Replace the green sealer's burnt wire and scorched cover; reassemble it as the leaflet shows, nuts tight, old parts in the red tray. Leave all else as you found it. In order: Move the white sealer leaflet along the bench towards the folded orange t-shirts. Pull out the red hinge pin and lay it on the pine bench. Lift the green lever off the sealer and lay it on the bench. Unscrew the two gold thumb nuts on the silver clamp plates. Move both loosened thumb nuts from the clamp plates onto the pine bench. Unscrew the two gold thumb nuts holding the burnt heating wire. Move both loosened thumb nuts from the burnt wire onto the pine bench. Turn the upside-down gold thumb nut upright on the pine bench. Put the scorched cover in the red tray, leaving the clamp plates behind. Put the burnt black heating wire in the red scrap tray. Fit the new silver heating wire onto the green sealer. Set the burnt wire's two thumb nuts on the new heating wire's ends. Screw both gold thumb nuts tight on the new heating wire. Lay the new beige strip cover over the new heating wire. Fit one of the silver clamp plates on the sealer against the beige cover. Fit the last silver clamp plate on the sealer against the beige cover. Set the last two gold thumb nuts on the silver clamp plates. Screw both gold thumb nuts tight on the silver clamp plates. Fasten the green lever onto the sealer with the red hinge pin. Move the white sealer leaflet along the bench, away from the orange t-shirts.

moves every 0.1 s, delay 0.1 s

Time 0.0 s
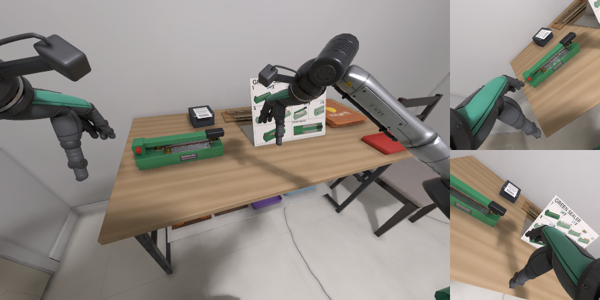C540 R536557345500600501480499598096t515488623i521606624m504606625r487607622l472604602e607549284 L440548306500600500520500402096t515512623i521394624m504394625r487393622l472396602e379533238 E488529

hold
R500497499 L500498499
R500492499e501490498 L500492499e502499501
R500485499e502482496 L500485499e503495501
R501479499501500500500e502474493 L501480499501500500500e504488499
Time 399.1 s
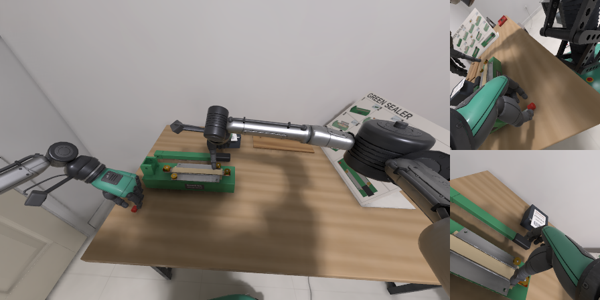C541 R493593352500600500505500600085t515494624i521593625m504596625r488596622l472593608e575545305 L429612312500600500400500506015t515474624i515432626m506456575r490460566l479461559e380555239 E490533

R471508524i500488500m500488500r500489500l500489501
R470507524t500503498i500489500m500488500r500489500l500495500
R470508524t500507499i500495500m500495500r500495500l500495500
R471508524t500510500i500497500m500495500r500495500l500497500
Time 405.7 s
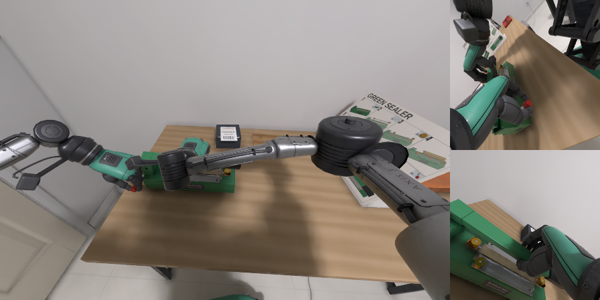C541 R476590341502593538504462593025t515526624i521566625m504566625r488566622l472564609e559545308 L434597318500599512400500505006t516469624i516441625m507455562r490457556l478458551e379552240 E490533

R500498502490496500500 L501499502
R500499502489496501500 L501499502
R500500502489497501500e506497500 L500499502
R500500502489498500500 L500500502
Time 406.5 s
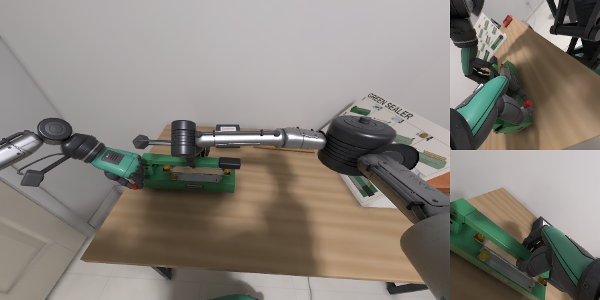C541 R476591342499600507497493600025t516526624i520566625m504566625r488565622l472564609e563544307 L434597320500599512400500505006t516469624i516441625m507455562r490457556l478458551e380552242 E490533

R500505501494502500500 L500500502
R499506500498503500500
R499507499500503500500t498511497i500493498 L501499502
R499505500 L500499502
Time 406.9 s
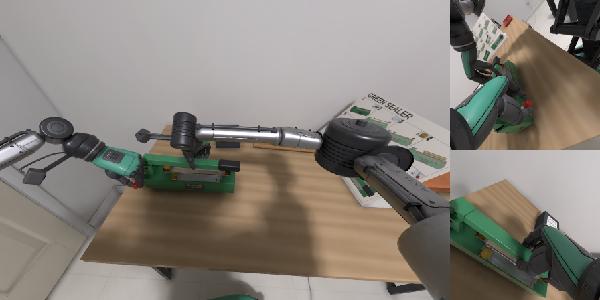C541 R476593342500600500500500600025t515526624i520566625m504566625r488566622l472564609e562545307 L434597321500599512400500505006t516469624i516441625m507455562r490457556l478458551e380552243 E490533

R499504500500501500500 L500499502
R499502499 L500500502
R499501499 L501500502
hold
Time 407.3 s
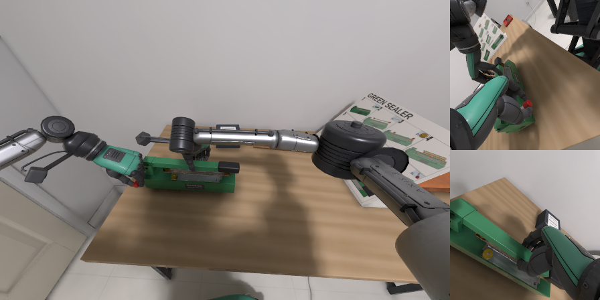C541 R475596342500600500502500600025t515526624i520566625m504566625r488566622l472564609e561547307 L434597322500599512400500505006t516469624i516441625m507455562r490457556l478458551e381553243 E490533

L500499501
L500499501
L501499501
hold
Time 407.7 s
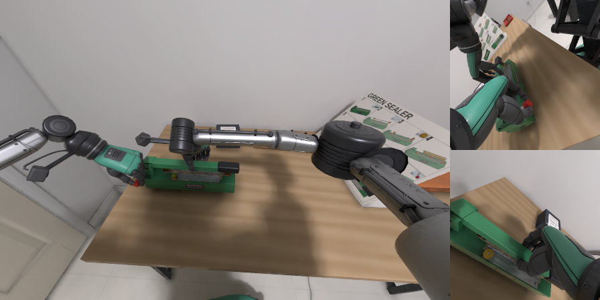C541 R475596342500600500501500600025t515526624i520566625m504566625r488566622l472564609e561547307 L434597323500599512400500505006t516469624i516441625m507455562r490457556l478458551e381553244 E490533

L500499500
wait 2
R500499500 L500500500
hold
Rt500511498
R500498499501501500500
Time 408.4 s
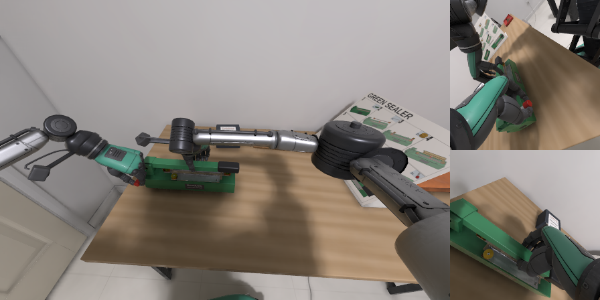C541 R475596342500600500501500600025t515526624i520566625m504566625r488566622l472564609e561547307 L434597323500599512400500505006t516469624i516441625m507455562r490457556l478458551e381553244 E490533

R500494498506501500500
R500489497512501499500e498492501
R500486497514501498500e497490501 Lt503489497i501510497
R500486497514501498500e496492501
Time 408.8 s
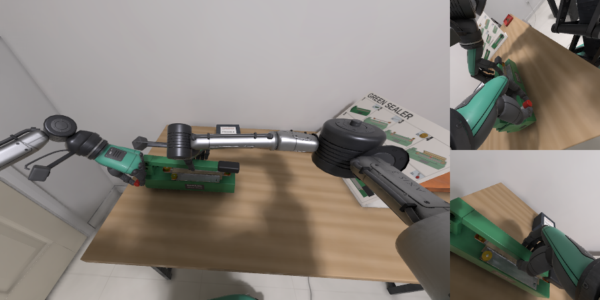C541 R475593342501599511503489599025t515526624i521566625m504566625r488566622l472564609e560546307 L434597323500599512400500505006t516469624i516441625m507455562r490457556l478458551e381553244 E490533

R501488497513501498500e496494501
R501489498513501499500e496495501
R501489498512501499500e495495501
R501490497511501498500
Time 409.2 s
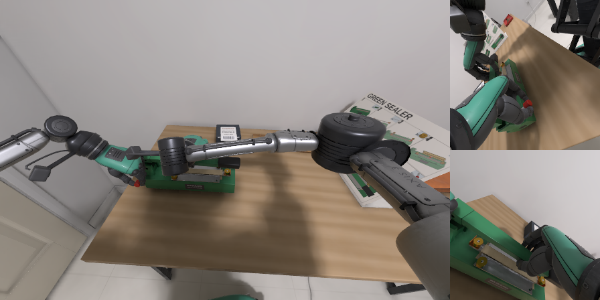C541 R475589342503595530504470595025t515526625i521566625m504566625r488566622l472564609e559543308 L434597323500599512400500505006t518468624i516441625m507455562r490457556l478458551e381553244 E490533

R500493498507501499500 Lt500489497
R500496499
R501499499501501500500
hold
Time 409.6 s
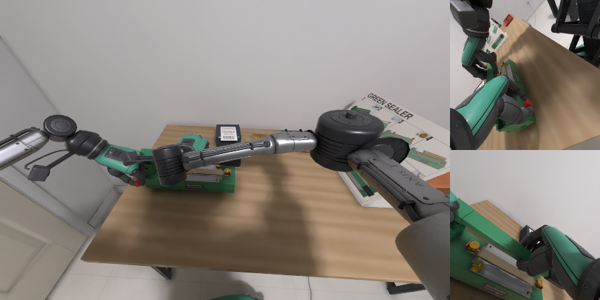C541 R476586341504593538505462592025t515526625i521566625m504566625r488566622l472564609e557542308 L434597323500599512400500505006t517468624i516441626m507455562r490457556l478458551e381553244 E490533

hold
R500498500
hold
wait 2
R500503500499500499500 Lt499489497
